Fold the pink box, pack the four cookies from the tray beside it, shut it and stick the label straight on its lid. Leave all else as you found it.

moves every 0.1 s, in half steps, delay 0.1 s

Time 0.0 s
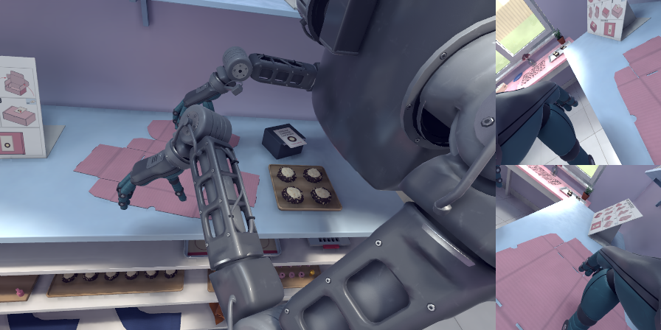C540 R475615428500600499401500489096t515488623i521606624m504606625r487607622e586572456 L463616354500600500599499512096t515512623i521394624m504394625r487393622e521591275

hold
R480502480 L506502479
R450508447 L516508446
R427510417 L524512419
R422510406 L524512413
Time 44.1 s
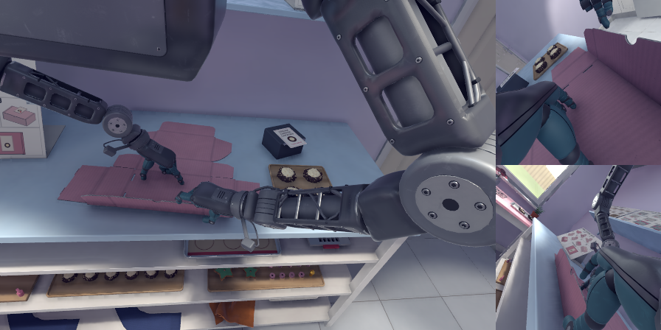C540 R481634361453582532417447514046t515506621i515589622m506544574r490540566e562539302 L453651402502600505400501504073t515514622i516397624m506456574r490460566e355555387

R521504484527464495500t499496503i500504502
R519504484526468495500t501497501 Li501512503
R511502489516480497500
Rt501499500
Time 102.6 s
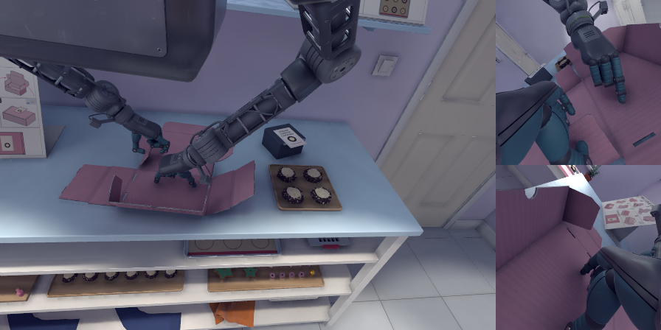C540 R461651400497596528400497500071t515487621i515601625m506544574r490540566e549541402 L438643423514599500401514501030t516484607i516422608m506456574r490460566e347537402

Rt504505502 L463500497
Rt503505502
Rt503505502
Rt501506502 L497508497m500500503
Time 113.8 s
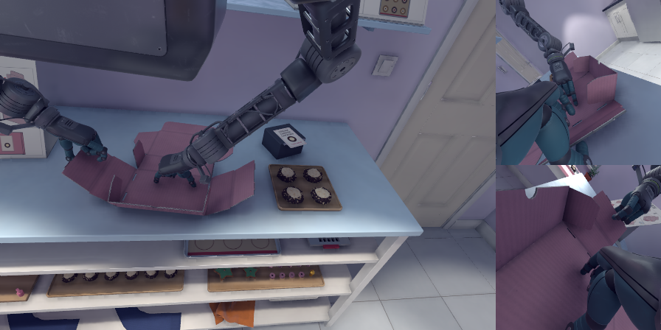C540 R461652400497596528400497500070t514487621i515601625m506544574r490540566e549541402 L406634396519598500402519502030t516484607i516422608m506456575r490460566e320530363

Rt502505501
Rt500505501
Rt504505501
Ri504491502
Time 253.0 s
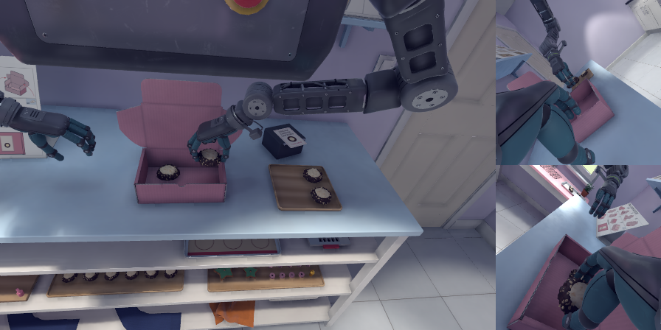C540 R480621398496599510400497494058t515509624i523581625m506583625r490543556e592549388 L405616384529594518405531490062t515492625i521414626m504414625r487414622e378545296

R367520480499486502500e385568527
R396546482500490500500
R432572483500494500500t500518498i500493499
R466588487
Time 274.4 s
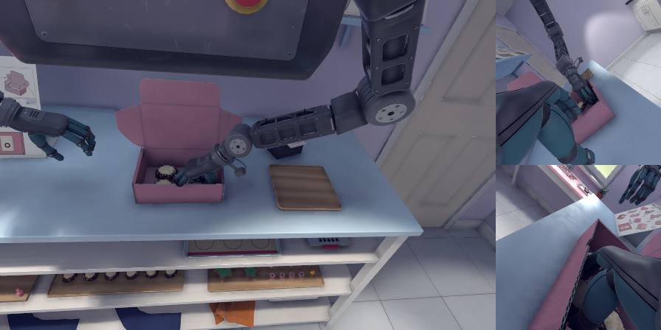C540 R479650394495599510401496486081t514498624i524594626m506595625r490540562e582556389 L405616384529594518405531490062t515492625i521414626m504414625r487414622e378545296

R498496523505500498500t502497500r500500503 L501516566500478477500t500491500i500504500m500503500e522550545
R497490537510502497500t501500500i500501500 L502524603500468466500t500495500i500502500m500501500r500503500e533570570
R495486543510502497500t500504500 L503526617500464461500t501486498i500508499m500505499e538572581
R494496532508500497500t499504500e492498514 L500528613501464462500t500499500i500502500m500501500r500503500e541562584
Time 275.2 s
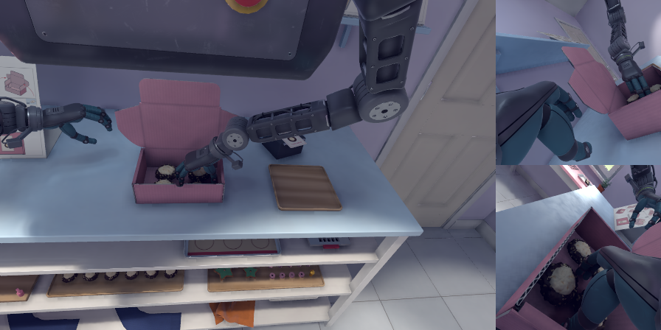C540 R478650404497599517401500486081t515499624i524594626m506595625r490540566e580556391 L406624418554577534435564459048t515483624i521421626m504420625r487419622e390565322

hold
hold
Ri500503500
hold
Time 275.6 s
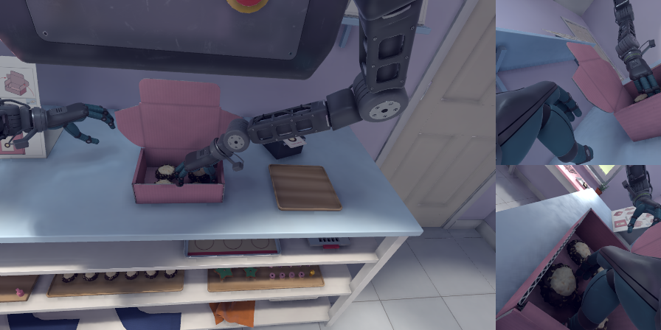C540 R478650403495599516401497486080t515499624i523593626m506595625r490540566e580556392 L406624419554577535436564458052t514487625i521420625m504420626r487419622e390565321

Ri501504499
hold
Ri501505499 L496498499
Ri501505500
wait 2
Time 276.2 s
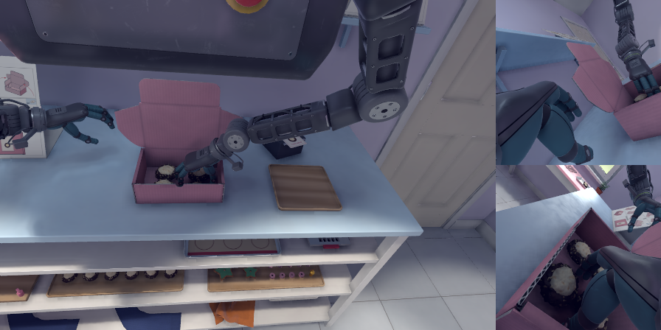C540 R478650403495599516401498486080t515499624i523593625m506595625r490540566e580556392 L406624419554577535436564458052t514487625i521420625m504420626r487419622e390565321

Ri501505500 L515502512
Ri501506500 L531502525
L546502526
L548500514
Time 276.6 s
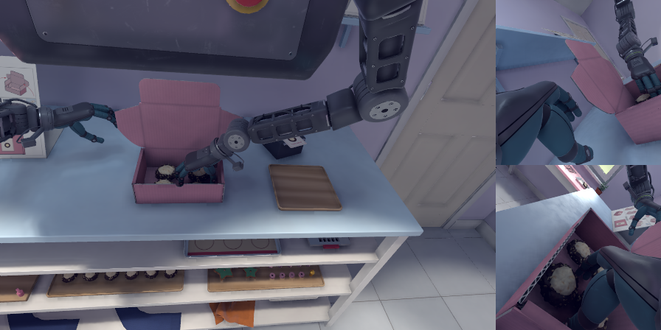C540 R478650403495599516401497486080t515499624i524594626m506595625r490540566e580556392 L411625422554577535436564458052t514487625i521420625m504420626r487419622e391566323

Ri501506499 L541498494
L530498477
L513498460
Ri501507499 L502498449e514492458
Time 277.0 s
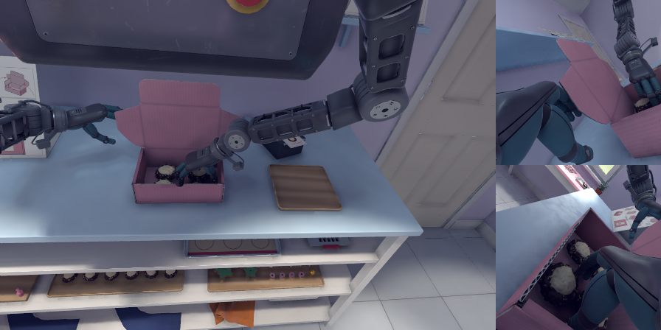C540 R478650403495599516401497486080t515499624i524594626m506595625r490540566e580556392 L418624419554577535436564458052t514487625i521420625m504420626r487419622e394565319

L498500444
L502502443
Ri500507499 L508504445500496500500i501499500
L517506449500492500500
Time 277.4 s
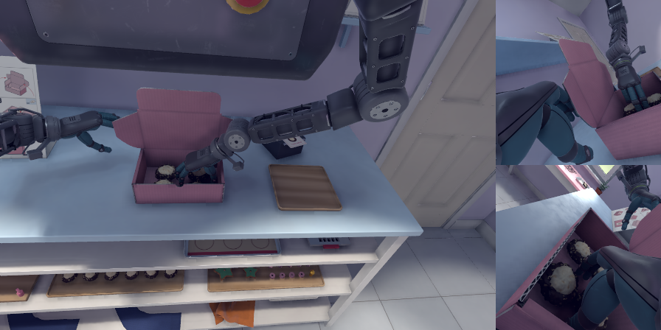C540 R478650403495599516401497486080t515499624i524594626m506595625r490540566e580556392 L419624408553577535436564458053t514487625i520419625m504420626r487419622e397563309

L531504452501488498500
L539500459501484498500
Ri501507498 L547498471500484500500
L554496482500484500500i502501500e543484461
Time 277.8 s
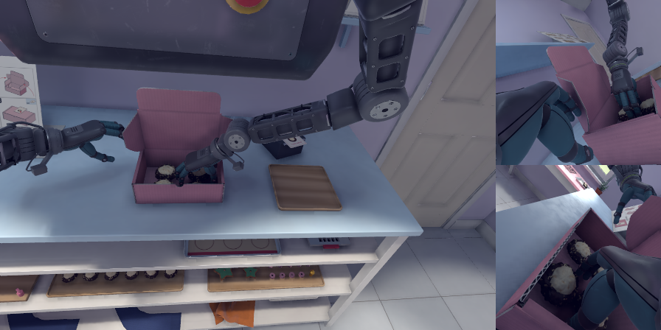C540 R478650403495599516401497486080t515499624i523594626m506595625r490540566e580556392 L426625401550577541441564451053t514487625i520419625m504420626r487419622e405559299

Rt500499500 L557494496500482500500e530484466
Ri501507499 L556494504500480500500e521484474
L552494515500480500500e515488482
L549494523502480501500i500498501e514494490
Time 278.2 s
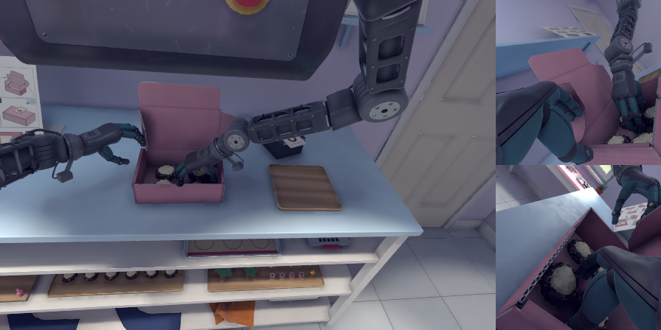C540 R478650403496599516401498486080t515499624i524594625m506595625r490540566e580556392 L436624402544577547448564444052t514487625i522421625m504420626r487419622e410556294

Ri501508499 L546496532502478501500e517500496
L542496537500476500500i499499500m501498500e519504501
L532498546500480500500m501497500e508510514
L520500548500486500500e493514523
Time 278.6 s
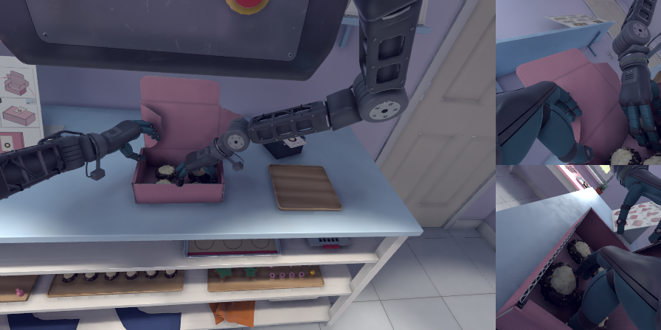C540 R478650403496599516401498486081t515499624i523595625m506595625r490540566e580556392 L445623409536576554458565437053t514487625i521419626m504420625r487421622e413557294

L509502533e488512519
Rt500499500 L501500509m499500500r500496500e492504505
Ri501505500 L493500480499504502500r500495500e481492488
L486500463499508502500m500501500r500495500e473484481
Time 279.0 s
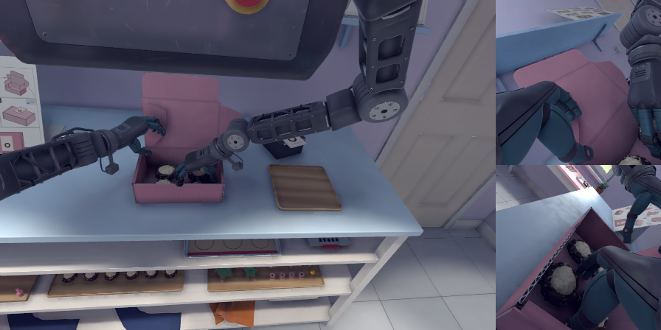C540 R478650404496599516401498486082t515499624i523597625m506595625r490540566e580556392 L445623412535576554459565436053t514487625i521419626m504419625r488420621e411558295

Ri501504500 L474500456500516500500r500495500e459482484
L466500459500522500500
Ri502503499 L461502468500522500500r500500501
L462504475500518500500r500502500
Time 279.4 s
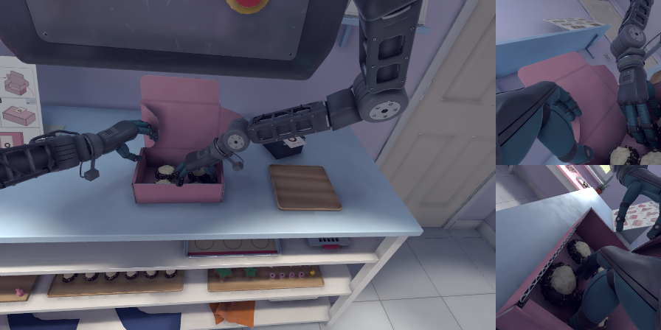C540 R478650403496599516401498486082t515499624i523597626m506595625r490540566e580556392 L440623403541576549451564442053t514487625i521419626m504420625r488416622e401555293

Rt500503501i501501500m500498500 L464504482500516500500
Rt500509501i500498501m500496500r500500498 L464504487500514500500
Rt500510501i500496501m500496500r500500497 L466504489500512500500r500501500
Rt500512501m500496500 L466504494500512500500
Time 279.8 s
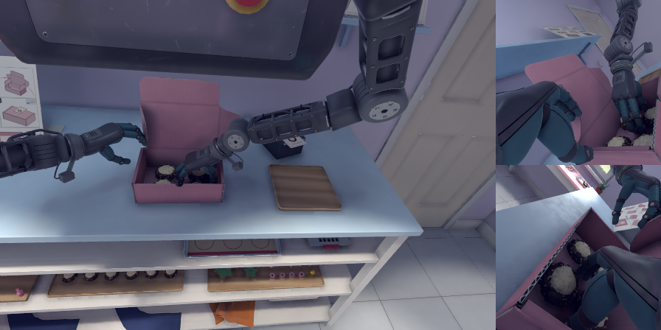C540 R478650403496599516401498486079t514500625i523597626m506591625r490540564e580556392 L434624400546576545445565447053t514487625i521419625m504420625r488418621e394554295

Rm500498500r500500497 L463506497500512500500
Rt501507500m500501500r500500497 L466504500500510500500
Rt501504500i500497500 L478502500
Rt501502500i500498500m500503500r500501497
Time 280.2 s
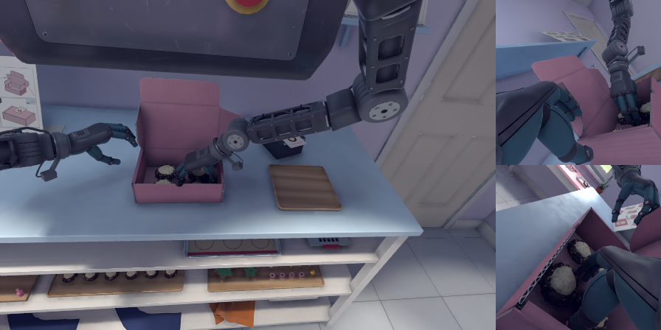C540 R478650403496599516401498486076t514502625i523596626m506591625r490540561e580556392 L428624400549576542442565451053t514487625i521419625m504420625r488419621e389554298

Rt501501500r500501499
Rt501500500m500502500r500501500
Rr500500502 L498500499
Rt501499500m500501500r500500503 Le483494504
Ri501499500m500501500 Le451484511
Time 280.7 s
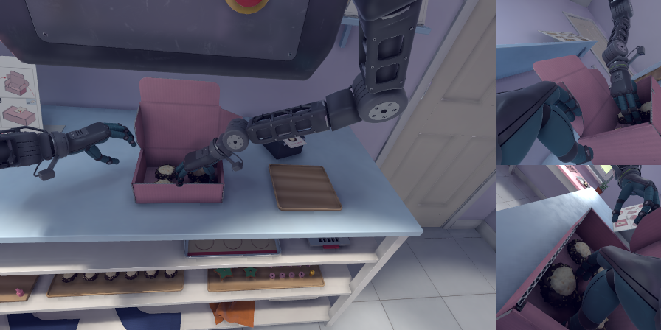C540 R477650403496599516401498486078t514501624i523595625m506593625r490541561e580556392 L427624400549576542442565451053t514487625i521419625m504420625r488419621e388553298

Rr500500502 Le428476520
Ri501500500r500499502 Le424472527
Le430472533
Le435472535
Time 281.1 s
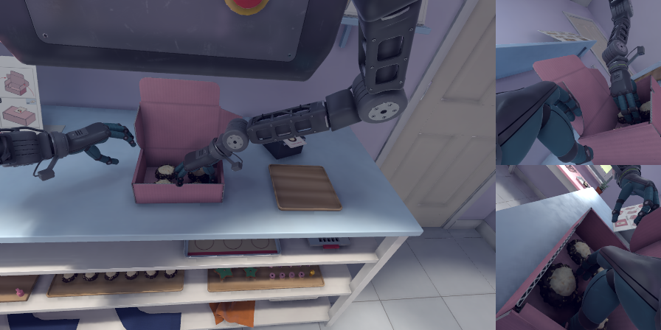C540 R477650403496599517401498486079t514501624i523595625m506594625r490540563e580557392 L427624400549576542442565451053t514487625i521419625m504420625r488419621e374548303

Rt501499500r500500501 Le443474538
L497500501e449476539
Le453476540
Le457478541
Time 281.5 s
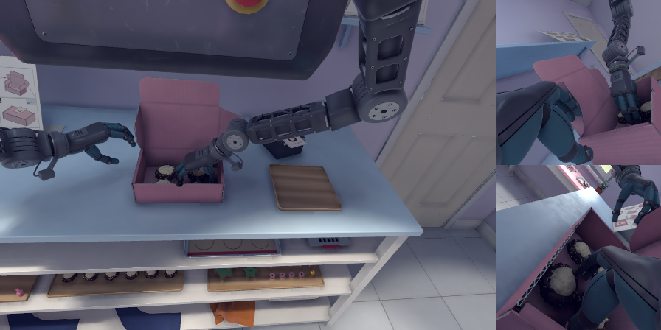C540 R477650403496599517401498486079t514501624i523595625m506594625r490540565e580557392 L427624400549576542442565450053t514487625i521419625m504420625r488419621e363543311

Le461478541
Rm500501500 Le466480540
L500500500e467480541
Le469482542
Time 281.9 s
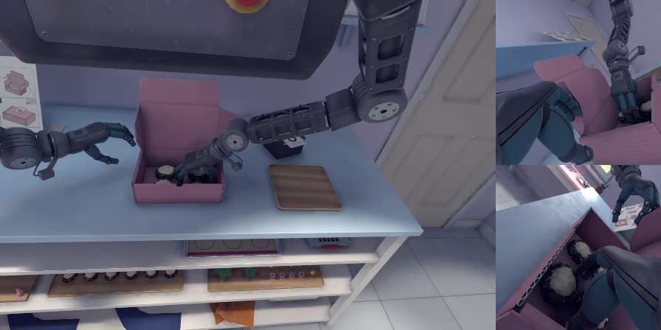C540 R477650403496599517401498486079t514501624i523595625m506594625r490540565e580556392 L427625400549576542442565450053t514487625i521419625m504420625r488419621e356539319

Le473482543
Le475482544
Le479482544
L500500500499500502500e482484542
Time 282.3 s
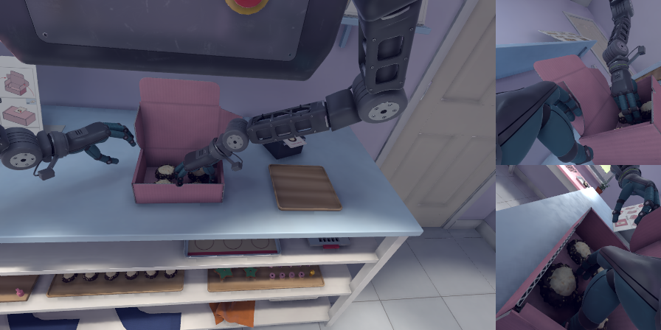C540 R477650403496599517401498486079t514501624i523595625m506594625r490540565e580557392 L427625400550576542442565450053t514487625i521419625m504420625r488419621e351535328

Le484484543
Le485486539
L498500499
hold
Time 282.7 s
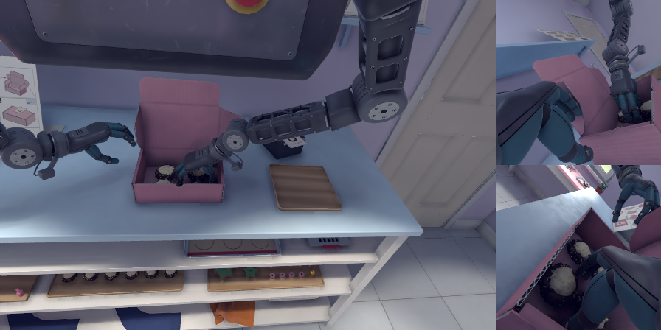C540 R477650403496599517401498486079t514501624i523595625m506594625r490540565e580557392 L427625400549577542442564450053t514487625i521419625m504420625r488419621e348532335

hold
hold
L485478473502498501500
L474454450502490501500
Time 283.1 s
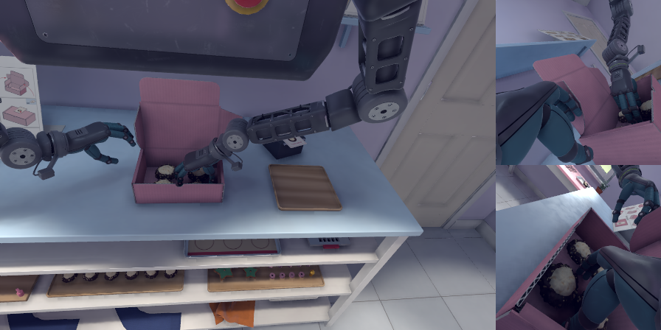C540 R477650403496599517401498486079t514501624i523595625m506594625r490540565e580557392 L427624400549577542442564450053t514487625i521419625m504420625r488419621e347531334

L482430446503472503500
L508416469503454503500i500501500
L525408484505444504500e493464461
L531408492504440506500
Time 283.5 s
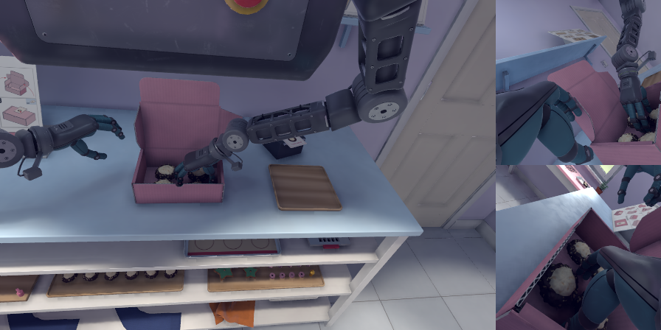C540 R477650403496599516401498486079t514501624i523595625m506594625r490540565e580557392 L425609392537577553453564439053t515487625i521419625m504420625r488419621e344520325

L534410496503438508500
L535412498503440508500
L541414511506442507500
L547420524504448506500
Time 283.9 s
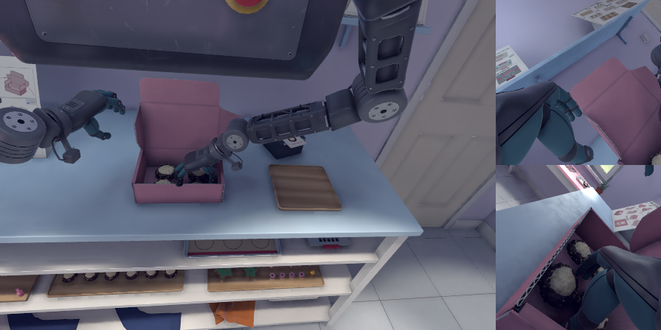C540 R477650403496599516401498486079t514501624i523595625m506594625r490540565e580556392 L431590392509576564479565427053t515487625i521420625m504420625r488419621e349526317

L553432541502456505500
L556444555502464505500
L561452566503472503500
L562458568503476503500
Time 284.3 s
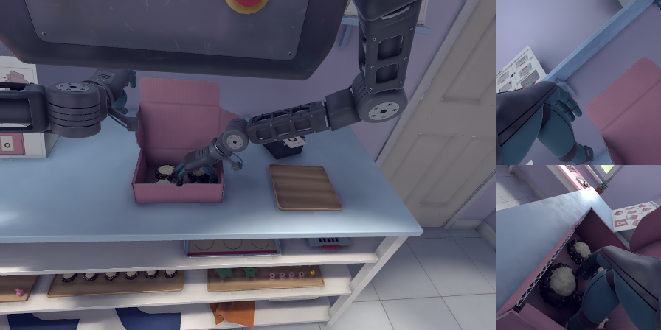C540 R477650403496599516401498486079t514501624i523595625m506594625r490540565e580556392 L441577401486575565499566425053t515487625i521420625m504420625r488419621e369548310

L559460571503478503500e627596526
L556464566501478503500e623582538
L537476544e581548528
L515490516
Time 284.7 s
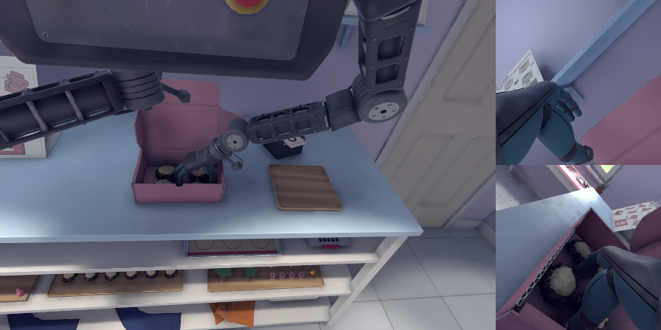C540 R477650403496599517401498486079t514501624i523595625m506594625r490540565e580557392 L452570415474574563510567426053t515487625i521420625m504420625r488419621e392564316

L500498500502500501500
hold
hold
hold
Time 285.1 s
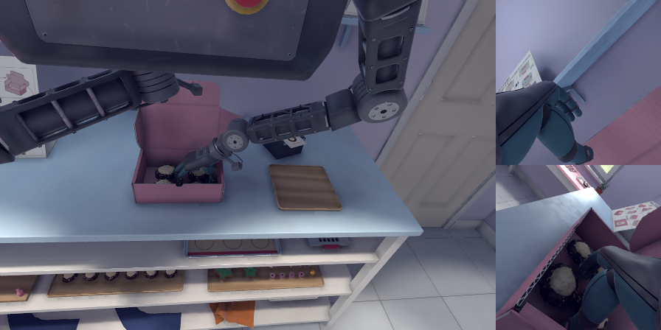C540 R477650403496599517401498486079t514501624i523595625m506594625r490540565e580557392 L452569416474573563510567427053t515487625i521420625m504420625r488419621e393564316

hold
hold
L501502498
hold
L500502500
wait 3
L496512516t501497500i500502500m500501500r500503500
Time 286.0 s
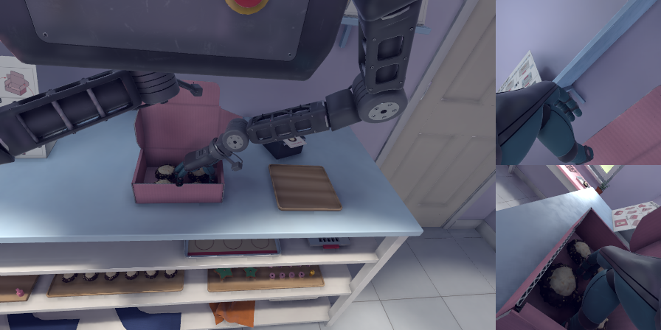C540 R477650403496599517401498486079t514501624i523595625m506594625r490540565e580557392 L452569416474573563510567427053t515487625i521420625m504420625r488419621e393564316

L494522534t501490498i500506499m500503499r500505500
L493528540t500496500i500505500m500505500
L494528532t500496500m500502500r500506500
L496526522t500490499i500506500m500504500r500504500
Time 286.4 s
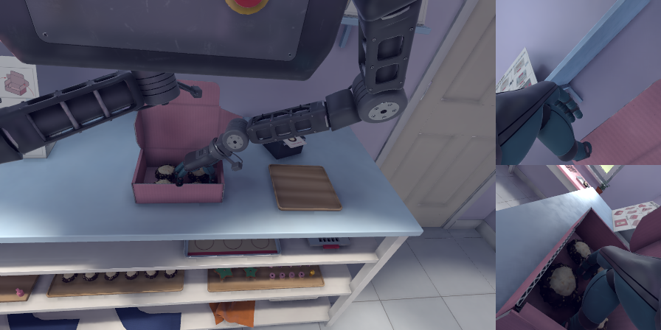C540 R477650403496599517401498486079t514501624i523595625m506594625r490540565e580557392 L452574422474573563510567427042t515481624i521425625m504423625r488424622e393566320

L495524513t500496500i500505500m500505500r500505500
L498524506t500498500i500504500
L499522504t500499500i500504500m500505500r500505500
L499514502t500497500i500505500m500505500r500505500
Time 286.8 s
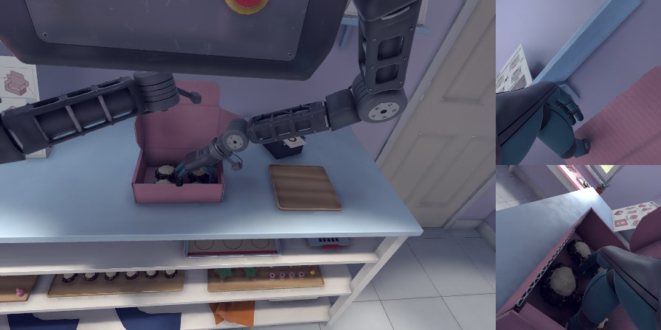C540 R477650403496599517401498486079t514501624i523595625m506594625r490540565e580557392 L451579425474573563510567427032t515476624i521430625m504429625r488430622e393566321

Li500505500m500505500r500505500
Lt500497500i500505500m500505500r500505500
Lt500497500i500505500m500505500r500505500
Lt500497500i500505500m500505500r500505500
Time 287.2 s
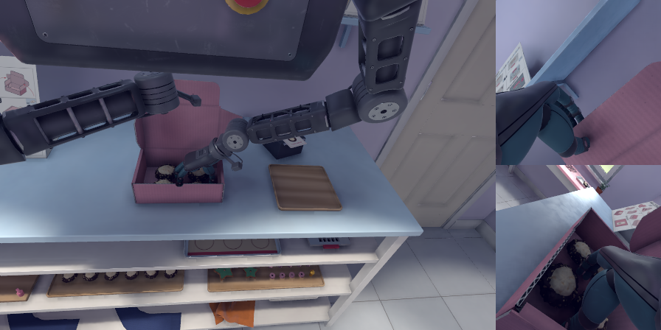C540 R477650403496599517401498486079t514501624i523595625m506594625r490540565e580557392 L451580425474573563510567427022t515472624i521437625m504435625r488436622e393566321

Lt500496500i500505500m500505500r500505500
Lt500496500i500505500m500505500r500505500
Lt500496500i500505500m500505500r500505500
Lt500501500i500505500m500505500r500501500
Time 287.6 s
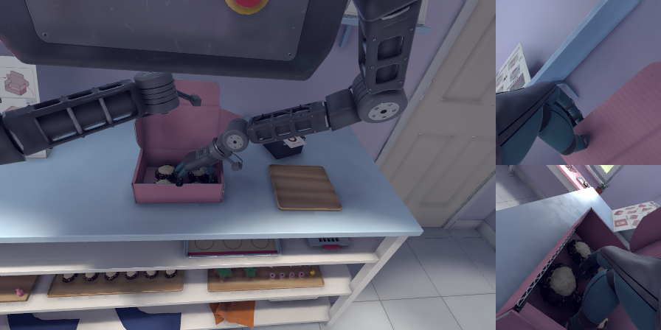C540 R477650403496599517401498486079t514501624i523595625m506594625r490540565e580557392 L451580425474573563510567427013t515470625i521443626m504441625r488441622e393566321

Li500505500m500505500
Li500505500m500505500r500499499
Lm500505500
Lt500491498i499505498m500501499r500501499
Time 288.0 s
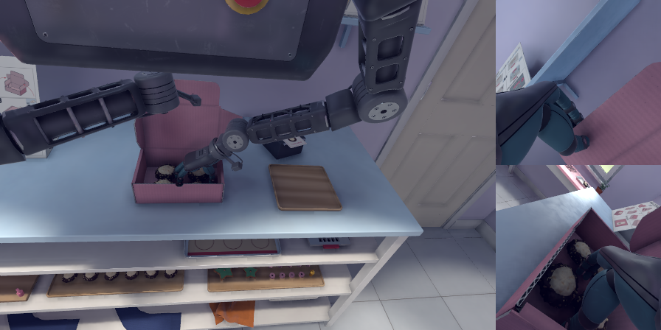C540 R477650403496599517401498486079t514501624i523595625m506594625r490540565e580557392 L451580425474573563510567427010t515471624i521447626m504447626r488441621e393566321

Lt502481494i499510495m500502497
Lt503472490i499514493m500504496r500502499
L501502498t503475491m500506497
L503508482508500501500i499511495r500502499
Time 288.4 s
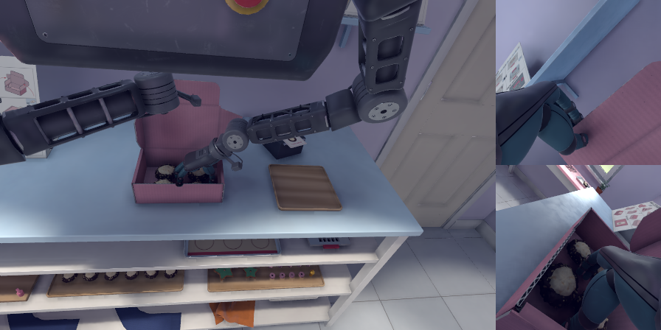C540 R477650403496599517401498486079t514501624i523595625m506594625r490540565e580557392 L451580424474573563510567426003t515467624i522450624m504448624r488442621e393566321

L506518462518500503500
L507534453526500504500
L507552460534500506500i497512495m501507497
L503564475540500508500t503483494i497515494m501508496r501503499
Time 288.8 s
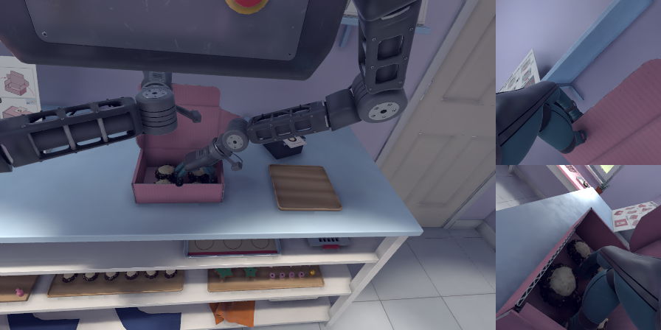C540 R477650403496599517401498486079t514501624i523595625m506594625r490540565e580556392 L452584417472561574509578439000t514459621i522448625m504446625r487441621e391564318

L500570489542500507500e504512534
L499570504538500506500t504490496i499518492m500511494r500502499
L497566514535500505500
L497564518528502504500
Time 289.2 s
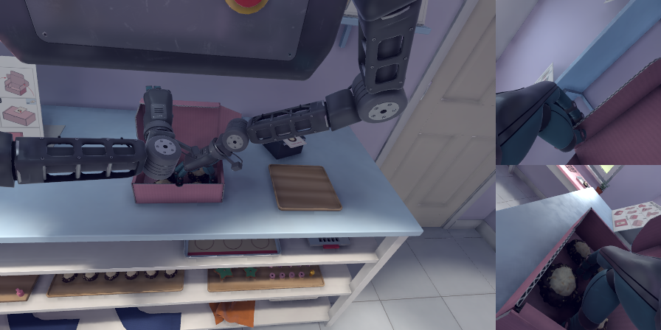C540 R477650403496599516401498486079t514500624i523595625m506594625r490540565e580556392 L452595418470537588506593463000t517463623i528449625m504450623r488444620e393567325

L500560522524502505500t500482493i492514493m500504498r500499501
L501558526519502505500
L500556528514500503500
L500542517506500502500
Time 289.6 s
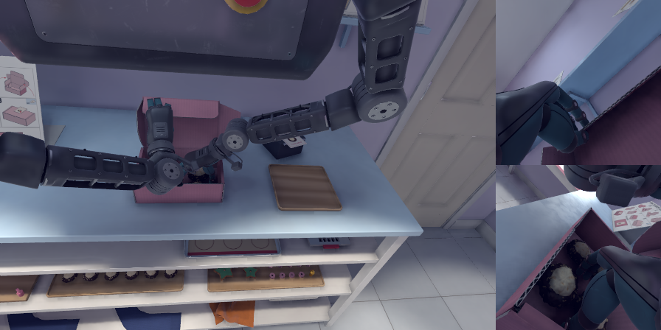C540 R477650404496599516401498486080t514500624i524595625m506594625r490540565e580556392 L451603424470519593504598481003t517463623i526445626m504446624r488443621e401570334

L503524499i494515494m501506498r500501500
L506504479487502500500t500487495i494513495m501505498
L506488466479502499500t500492497i496510496m500504499r500500501
L507478460477502498500t500498500i500504499m500503499r500499500e464486459
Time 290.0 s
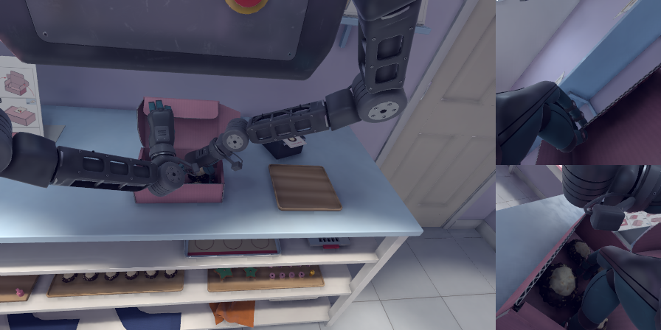C540 R477650404496599516401498486079t514500624i524595625m506594625r490540565e580557392 L451603422470522593504598479003t516462623i523443627m504444625r488443621e400570333

L506474462479500499500t501502500i503501499m500500499r500498500e467486462
L504472467482500497500t501503500i503498499m500498499r500496500
L505472470484500498500t501500500i501501500m500500499r500500499
L505474476485500499500t500502500i501499500m500498500r500499500
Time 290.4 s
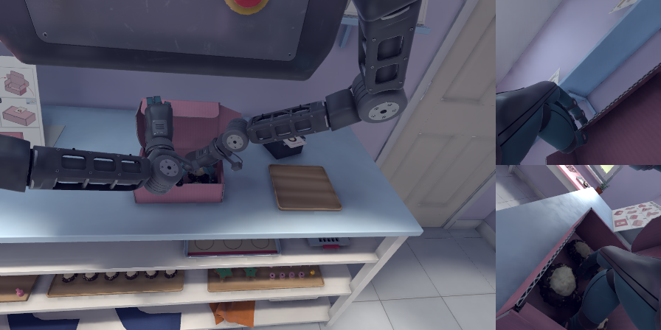C540 R477650403496599517401498486079t514500624i523595625m506594625r490540565e580557392 L452598415470533590505594467007t517465623i526442626m504443624r488441621e395568325

L503478482487500500500t500507500i501491499m500492500r500494500
L500482487490500498500t499507501i500487499m500491501r500493501
L499486491492500499500t499505501i497491499r500495501
L500488494492500499500t499505501i496494500m500493501r500495501
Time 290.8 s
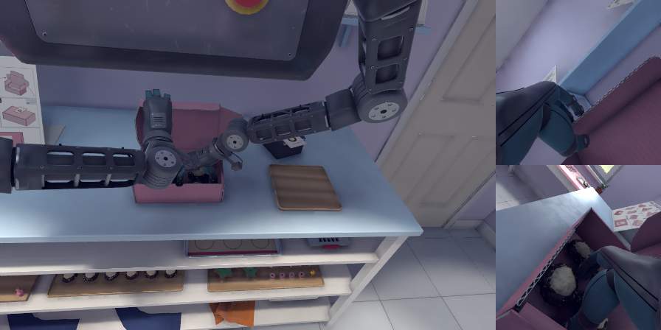C540 R477650404496599517401498486079t514501624i523595625m506594625r490540565e580557392 L453594413471540587506591460023t516471624i526431626m504435625r488435621e392566321

L500490494494500500500t499504500i496499499
L500492496i497500500m500497500
hold
Lr500499500
